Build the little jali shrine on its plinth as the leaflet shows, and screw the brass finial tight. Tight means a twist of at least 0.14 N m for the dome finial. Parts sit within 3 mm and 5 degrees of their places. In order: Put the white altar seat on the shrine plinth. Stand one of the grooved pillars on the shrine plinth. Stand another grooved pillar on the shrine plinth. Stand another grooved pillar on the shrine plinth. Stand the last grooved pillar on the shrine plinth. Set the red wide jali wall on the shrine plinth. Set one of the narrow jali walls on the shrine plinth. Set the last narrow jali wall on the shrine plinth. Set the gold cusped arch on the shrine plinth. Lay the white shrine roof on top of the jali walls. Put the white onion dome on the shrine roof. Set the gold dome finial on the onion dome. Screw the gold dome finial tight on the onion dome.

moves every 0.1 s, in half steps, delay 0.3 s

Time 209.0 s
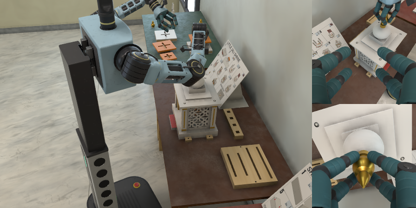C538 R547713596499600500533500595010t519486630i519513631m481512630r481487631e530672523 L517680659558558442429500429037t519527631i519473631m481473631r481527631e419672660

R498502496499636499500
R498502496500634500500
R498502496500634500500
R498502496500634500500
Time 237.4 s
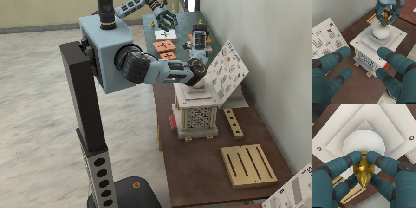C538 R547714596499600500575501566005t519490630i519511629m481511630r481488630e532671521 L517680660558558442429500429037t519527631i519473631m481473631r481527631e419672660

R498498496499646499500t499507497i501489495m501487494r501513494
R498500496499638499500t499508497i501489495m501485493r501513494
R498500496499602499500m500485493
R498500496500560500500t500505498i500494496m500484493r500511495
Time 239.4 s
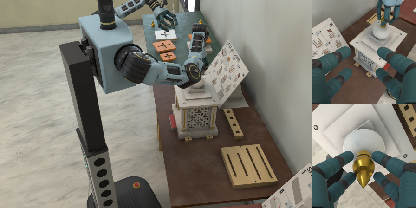C538 R547714596499600500586501449029t519478631i519522630m481523631r481477631e527677524 L517680660558557442429500429037t519527631i519473631m481473631r481527631e419672660

hold
hold
hold
R498476496
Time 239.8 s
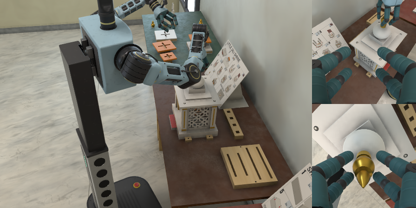C538 R547714596499600500586501448030t519478631i519524631m481522631r481477631e527677524 L517680659558558442429500429037t519527631i519473631m481473631r481527631e419672660

R500450494t500494500i500506500m500506500r500494500e513474504
R501426493t500482500i500518500m500518500r500482500e523456502
R505418486t500480500i500520500m500521500r500480500e534444493
R518430457m500516500r500484500e546446464
R533448425e556452429
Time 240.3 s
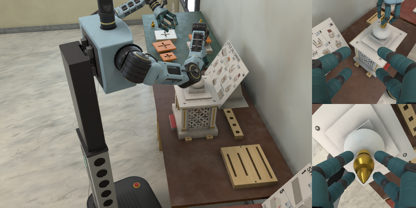C538 R547711596499600500586501448030t519477631i519523631m481522631r481477631e527676524 L517680659558558442429500429037t519527631i519473631m481473631r481527631e419672660

R546468396e560456398
R553480381e555454383
R553488376e546450377
R554494374e532458381
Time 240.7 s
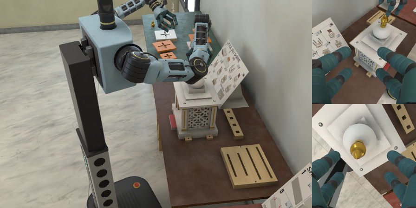C538 R551699589500600500586500448068t519458631i519542631m481542631r481458631e537666514 L517680660558557442429500429037t519527631i519473631m481473631r481527631e419672660

R552498377e518470387
R549500383
R542500400
R533500422
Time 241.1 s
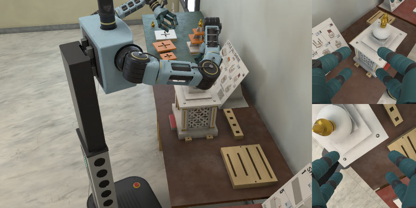C538 R560697570500600500586500448069t519457631i519543631m481542631r481457631e543660494 L517680659558557442429500429037t519527631i519473631m481473631r481527631e419672660

R521500449
hold
hold
hold
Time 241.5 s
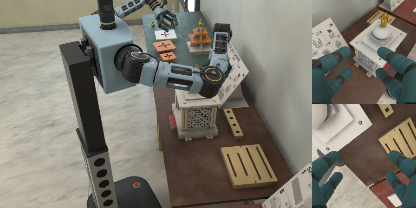C538 R566697556499600500586501448069t519457631i519543631m481542631r481457631e543659484 L517680659558557442429500429037t519527631i519473631m481473631r481527631e419672660

hold
hold
hold
hold
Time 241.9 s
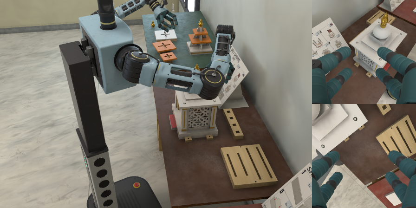C538 R568697553499600500586501448069t519457631i519543631m481542631r481457631e543659482 L517680659558558442429500429037t519527631i519473631m481473631r481527631e419672660

hold
hold
hold
hold
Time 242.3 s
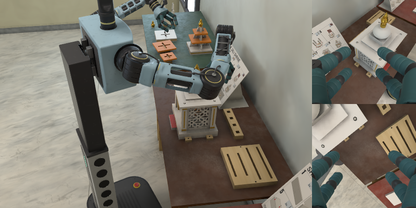C538 R568697553499600500586501448069t519457631i519543631m481542631r481457631e543659482 L517680659558558442429500429037t519527631i519473631m481473631r481527631e419672660

hold
hold
hold
hold
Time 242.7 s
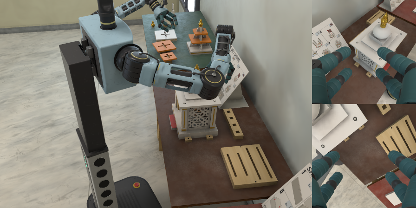C538 R568697553499600500586501448069t519457631i519543631m481542631r481457631e543659482 L517680659558558442429500429037t519527631i519473631m481473631r481527631e419672660

done
